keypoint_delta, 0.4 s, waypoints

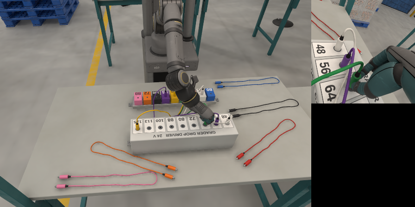R 189 619 502, 20 96 19, 69 0 -72, 2, tips 12 30 104, 14 51 105, 5 38 53. Base. Camera 748, -1 72 69, 100 1 0

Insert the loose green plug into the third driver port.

R500501500493500507507500493t500492500i500505500m500500505 B500500500
